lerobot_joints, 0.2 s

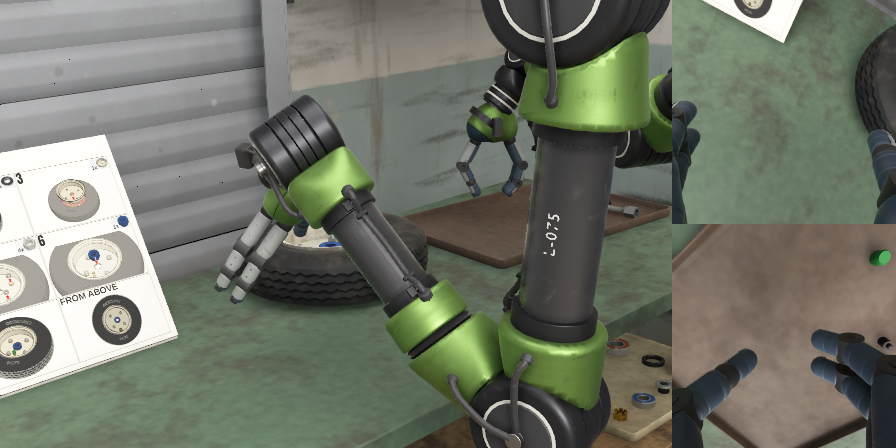R joints 25 45 62 39 -96 110, 696 -431 73, -1 1 -100, -60 -80 0, 41, tips 0 -30 145, 12 29 147, -12 28 146. L joints 13 -2 140 47 -93 106, 509 219 152, 59 0 -81, 28 -94 20, 126, tips 0 76 145, 12 -74 147, -12 -74 146. Torso joints 587. Base. Camera -344 849 505, 72 -63 -29, -66 -75 -4
{"right_j1.pos": 25.0, "right_j2.pos": 45.2, "right_j3.pos": 62.2, "right_j4.pos": 39.4, "right_j5.pos": -96.0, "right_j6.pos": 110.5, "right_grip.pos": 33, "right_thumb_x.pos": 0.0, "right_thumb_y.pos": -29.7, "right_thumb_z.pos": 145.3, "right_index_x.pos": 11.5, "right_index_y.pos": 29.2, "right_index_z.pos": 147.0, "right_middle_x.pos": -11.5, "right_middle_y.pos": 28.2, "right_middle_z.pos": 146.0, "left_j1.pos": 13.3, "left_j2.pos": -2.1, "left_j3.pos": 139.6, "left_j4.pos": 47.0, "left_j5.pos": -92.5, "left_j6.pos": 106.0, "left_grip.pos": 100, "left_thumb_x.pos": 0.0, "left_thumb_y.pos": 75.6, "left_thumb_z.pos": 145.2, "left_index_x.pos": 11.5, "left_index_y.pos": -73.9, "left_index_z.pos": 146.7, "left_middle_x.pos": -11.5, "left_middle_y.pos": -73.7, "left_middle_z.pos": 146.4, "t1.pos": 587.0, "forward.pos": 0.0, "left.pos": 0.0, "turn_left.pos": 0.0}

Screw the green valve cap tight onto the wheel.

{"right_j1.pos": 31.3, "right_j2.pos": 49.9, "right_j3.pos": 50.8, "right_j4.pos": 38.7, "right_j5.pos": -89.7, "right_j6.pos": 107.1, "right_grip.pos": 33, "right_thumb_x.pos": 0.0, "right_thumb_y.pos": -29.2, "right_thumb_z.pos": 145.3, "right_index_x.pos": 11.5, "right_index_y.pos": 28.5, "right_index_z.pos": 146.5, "right_middle_x.pos": -11.5, "right_middle_y.pos": 27.7, "right_middle_z.pos": 146.0, "left_j1.pos": 13.3, "left_j2.pos": -2.0, "left_j3.pos": 139.6, "left_j4.pos": 47.0, "left_j5.pos": -92.5, "left_j6.pos": 106.0, "left_grip.pos": 100, "left_thumb_x.pos": 0.0, "left_thumb_y.pos": 75.7, "left_thumb_z.pos": 144.9, "left_index_x.pos": 11.5, "left_index_y.pos": -73.6, "left_index_z.pos": 146.6, "left_middle_x.pos": -11.5, "left_middle_y.pos": -73.6, "left_middle_z.pos": 146.7, "t1.pos": 587.0, "forward.pos": 0.1, "left.pos": -0.1, "turn_left.pos": 0.0}
